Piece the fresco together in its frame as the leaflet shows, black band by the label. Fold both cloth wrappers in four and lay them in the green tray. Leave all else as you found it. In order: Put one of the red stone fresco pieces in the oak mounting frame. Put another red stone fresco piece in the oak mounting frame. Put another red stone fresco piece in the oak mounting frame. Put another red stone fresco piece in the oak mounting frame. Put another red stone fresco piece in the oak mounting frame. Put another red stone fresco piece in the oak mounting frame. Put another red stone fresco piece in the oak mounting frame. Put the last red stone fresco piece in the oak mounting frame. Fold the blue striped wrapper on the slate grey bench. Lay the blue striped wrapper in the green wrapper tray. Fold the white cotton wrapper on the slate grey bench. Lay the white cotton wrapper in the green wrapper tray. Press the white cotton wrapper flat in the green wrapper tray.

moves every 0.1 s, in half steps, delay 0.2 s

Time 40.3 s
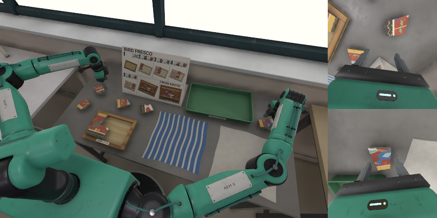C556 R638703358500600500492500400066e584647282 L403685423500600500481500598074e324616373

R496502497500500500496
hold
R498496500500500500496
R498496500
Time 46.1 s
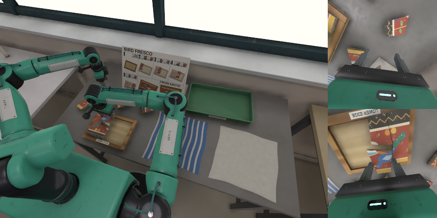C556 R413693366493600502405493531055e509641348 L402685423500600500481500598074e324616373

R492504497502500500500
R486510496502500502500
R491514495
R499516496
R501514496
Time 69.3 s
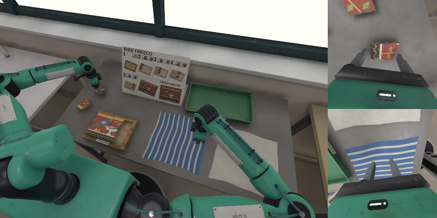C556 R537686330500600500471500404041e589644253 L384704427500600499462500593088e314627370

hold
L498498498500500500496
hold
L498498498500500500496
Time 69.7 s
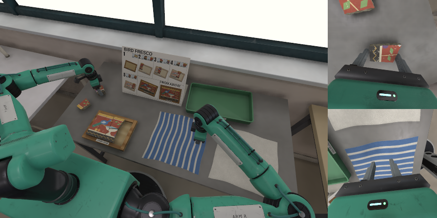C556 R537686330500600500471500404041e589644253 L384706427500600500463500593080e314628370

hold
L500496498
L500486498e504490501
L500472498e502484498
L503450492e501480496
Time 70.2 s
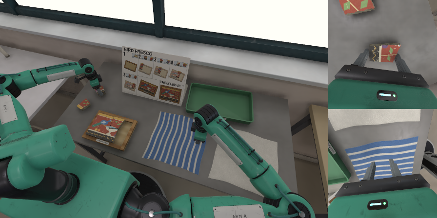C556 R537686330500600500471500404041e589644253 L384706427500600500463500593077e313628370

L507434483500504500500e499478494
L524446449500514500500e495480491
L543468415500522500500e497484493
L554486397500526500500e502490498
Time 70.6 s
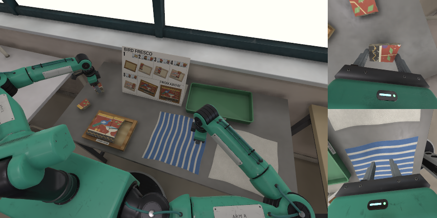C556 R537686330500600500471500404041e589644253 L385696425500600500465500594077e313624369

L557494391498528500500e510490503
L557498391498528500500
L557498391500528500500
L557498391500528500500
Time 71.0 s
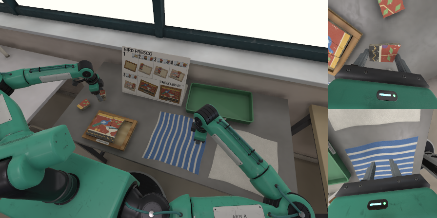C556 R537686330500600500470500404041e589644253 L397693404500600500483500599077e312621367

L557498391498528500500e541482520
L557500389498528500500e551478524
L557500391500528500500e561478527
L557502391500528500500e570484531
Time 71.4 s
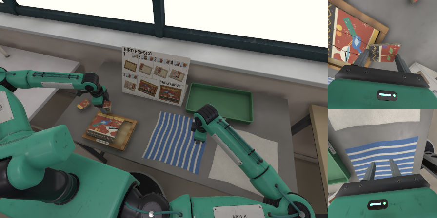C556 R537686330500600500471500404041e589644253 L411693378500600500506500600077e321617372

L557502391498528500500e582482531
L557502391498528500500e595478528
L556502395498526500500
L548502408498524500500
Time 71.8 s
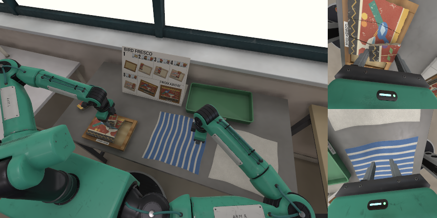C556 R537686330500600500471500404041e589644253 L422693359500600500524500597077e332614376

L538502425498520500500
L526502447500514498500
L515502466500508498500
L506500485
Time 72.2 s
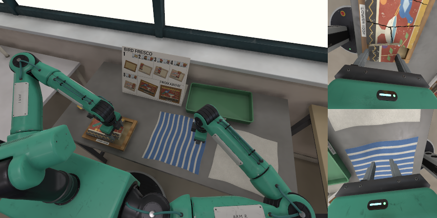C556 R538686330500600500471500404041e589644253 L432694341499600500540501592077e352610381

L501498494
hold
hold
hold
hold
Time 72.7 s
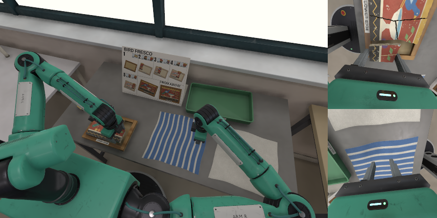C556 R537686330500600500471500404041e589644253 L434694338500600500542500591077e357610382

L496498501
hold
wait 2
L498506498
L501514496
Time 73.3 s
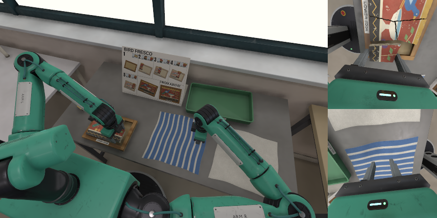C556 R537686330500600500471500404041e589644253 L433694338500600500542500591077e357610382

L498518498
L498518500
L496516499e504506503
L494514499
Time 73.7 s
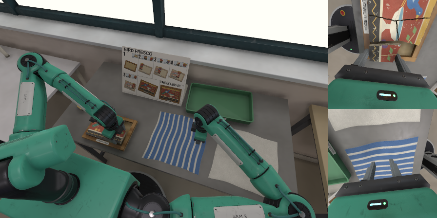C556 R538686330500600500471500404041e589644253 L433698338500600500542500591077e358612383

L496512499
L496512499
L496510497
L497510495
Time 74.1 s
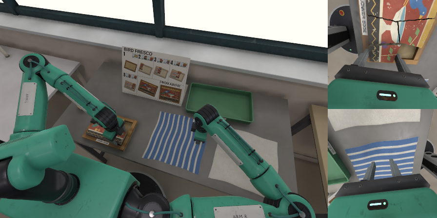C556 R537686330500600500471500404041e589644253 L433701338500600500542500591077e359613383

L497508495
L497504495
hold
hold
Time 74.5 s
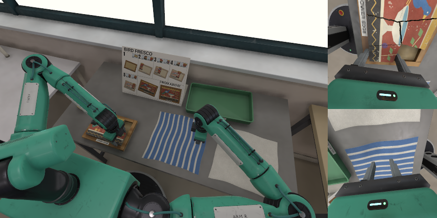C556 R537686330500600500471500404041e589644253 L433703338500600500542500591077e360615384

hold
L498502498500500500510
L498502498500500500509
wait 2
L498492500
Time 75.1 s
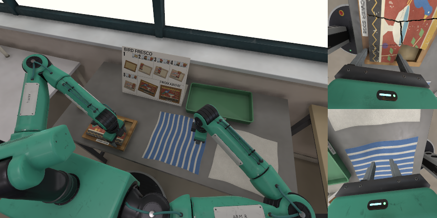C556 R537686330500600500471500404041e589644253 L433704337500600500542500591086e360615384

L498482500
L489466504500496500500
L475450516500488500500
L454454536500478500497
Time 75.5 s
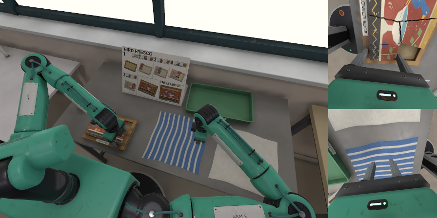C556 R537686330500600500471500404041e589644253 L433701338500600500541500591086e359614384

L431472558500466500500e379496472
L412488572500456500496e362510461
L407492577500452500500e364520451
L407494577500452500500e371528444
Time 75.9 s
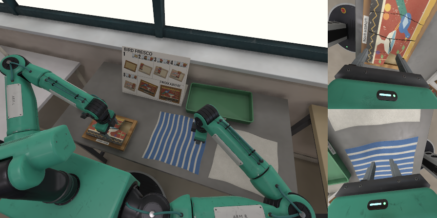C556 R537686330499600500471500404041e589644253 L421694347500600500523500597079e342611379

L407494577502452500500
L405496579502452500496
L407496579502454500500
L407498581500452502497e420536439
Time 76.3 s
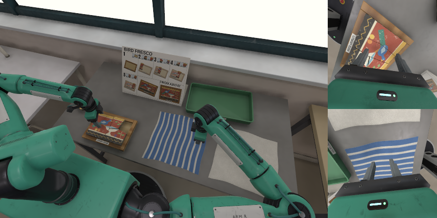C556 R537686330500600500470500404041e589644253 L402692363501600500487501599075e313617367

L407498579500452502500e436532444
L407500579502452502500e443532447
L407500579502452502500e456532455
L414500574502456500496e467526463
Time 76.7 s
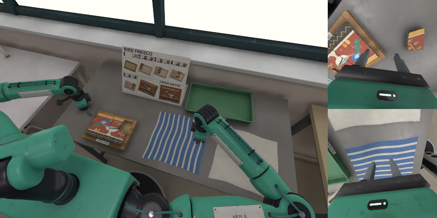C556 R537686330500600500470500404041e589644253 L382692380501600499454501589073e295625353

L428500562502462500500
L444500546502470502500
L463500531500480502500
L481500517500490500500
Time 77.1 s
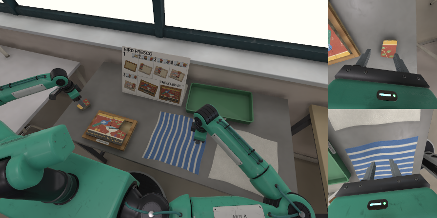C556 R537686330500600500471500404041e589644253 L365693394501600500430501571069e287631344

L493498507502496500500
hold
L500498498
hold
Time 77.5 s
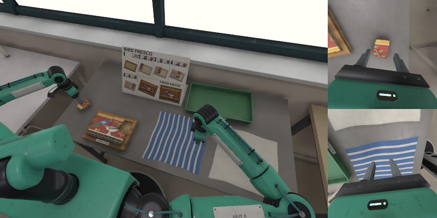C556 R537686330500600500471500404041e589644253 L361693397501600500425501566069e286633342

hold
hold
L503498496
hold
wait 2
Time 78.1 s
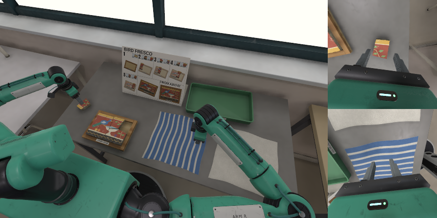C556 R537686330500600500471500404041e589644253 L362693397500600500425500566069e286633342

L500508498
L502520498500500500496
L504538499500502502500
L504550499
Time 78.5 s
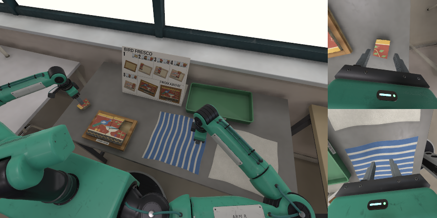C556 R537686330500600500471500404041e589644253 L362694397500600500425500566069e286633343

L505544497
L503530496500500500496
L500512498
L498502500500500498496
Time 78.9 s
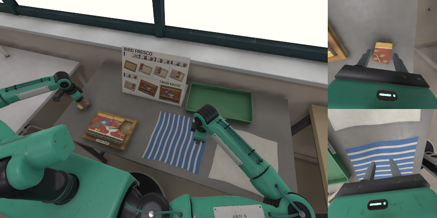C556 R537686330500600500471500404041e589644253 L363703397499600500426500567065e287634344

hold
L500498498500500500496
hold
L500498498500500500496
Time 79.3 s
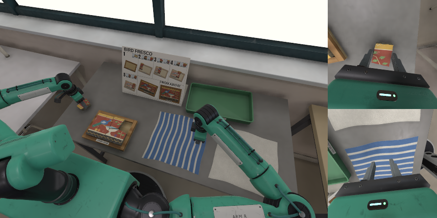C556 R537686330500600500471500404041e589644253 L362705397500600500426500567054e287635344

hold
hold
L500488498
L500472498502502500500
L505448495502506500500e502480498
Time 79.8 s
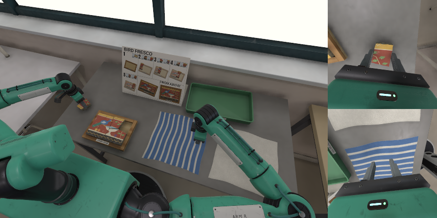C556 R537686330500600500470500404041e589644253 L363705397500600499426500567054e287635345

L514432490500516500500e506476503
L542444476500544502500e519472521
L571470460499574504500e534466540
L588486451501592504500
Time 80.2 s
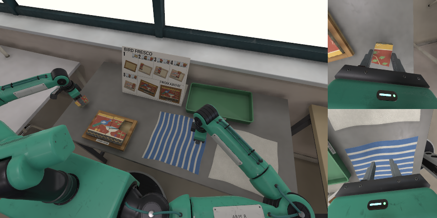C556 R537686330500600500471500404041e589644253 L365694396500600500432500573054e287632344

L591492449499596504500
L589496449499594504500
L589498449497594504500e570466559
L588498451497596504500e576464558
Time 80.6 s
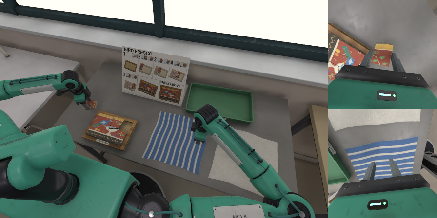C556 R537686330500600500471500404041e589644253 L386692385497600501501499600054e299624357

L590498451497596504500e582468557
L589498449497594504500e589476556
L589498449495594503500e593480552
L589500449495596503500e602484550
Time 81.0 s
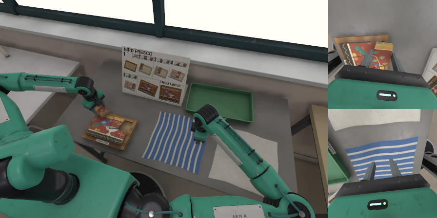C556 R537686330500600500471500404041e589644253 L403692376495600502559502581054e312618366

L588502453495594503500e605488544
L588502453495592503500e607492538
L584502452495590503500e606498532
L576502455495582503500e597502525
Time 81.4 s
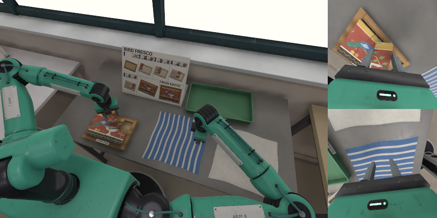C556 R537686330500600500471500404041e589644253 L422692366493600502597506523054e334614377

L560500465495566503500e576504518
L540500476496546501500e553506510
L524500485498528500500
L509498493
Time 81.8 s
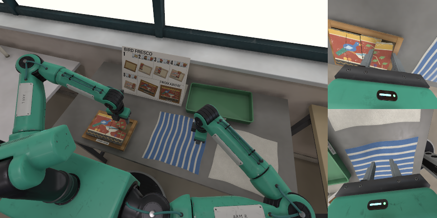C556 R538686330500600500471500404041e589644253 L437693358492600503594509468054e355614383

L501498496500504500500
L498498500
L498498500
hold
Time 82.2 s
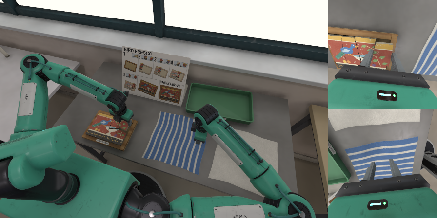C556 R537686330500600500471500404041e589644253 L440693357492600503591509460054e359614384

hold
L496498499
L494498499
hold
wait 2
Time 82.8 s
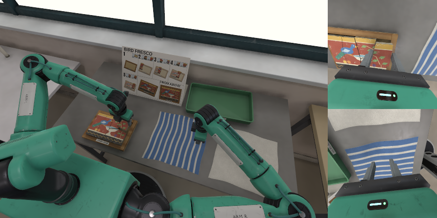C556 R537686330500600500471500404041e589644253 L439693357492600503591509460054e359614384

L498504500502500498500
L498510500503498496500
L498516498
L498516498
L496516497
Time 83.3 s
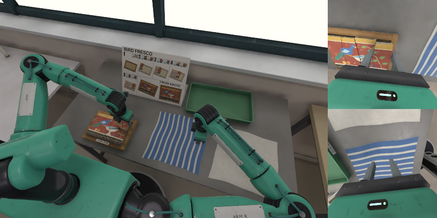C556 R537686330500600500471500404041e589644253 L439694357493600504591508460054e358615384

L492514497
L492512497
L496512499
L498512500
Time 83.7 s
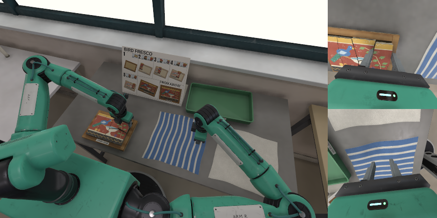C556 R538686330500600500471500404041e589644253 L439698357493600504592508461054e358617385

L498510498
L498506498
L498504498
L498502500
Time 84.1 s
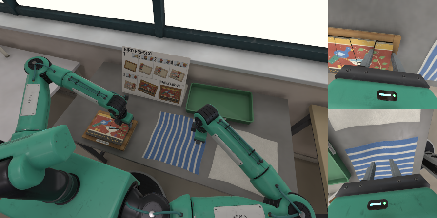C556 R537686330500600500471500404041e589644253 L439701357493600504592508461054e359619385

hold
hold
hold
R498506500 L498498498500500500510
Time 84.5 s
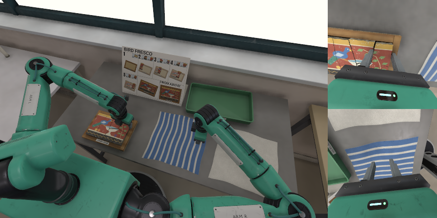C556 R537686330500600500471500404041e589644253 L439702357493600504592508461054e359619385

R500514500500502498500 L498496498500500500509
R502522498 L498486500
R504526501500504500500 L500474498500498500500
R504530501500504500500 L517458494500482498500e511472494
R504530501500504500500 L538452492503462496493e536464491
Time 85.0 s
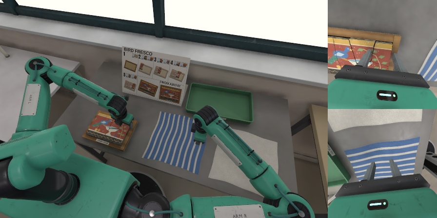C556 R538689330500600500470500405041e589645252 L439701357493600504592508461063e359619385

R502526500 L567468488503434496500e568472494
R500518500500502500500 L590490481501412494494e592484496
R500508500 L602502481501400492500e600490493
L604506479503396492495e603492487
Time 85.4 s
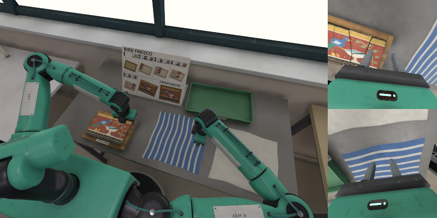C556 R539696330500600500467500406041e589646251 L449693355494600503600506496050e371612384

L602510479501398492500e600496483
L600510481501402492497e596498478
L590510483499410494500e582500478
L573510487499426496500e568504480
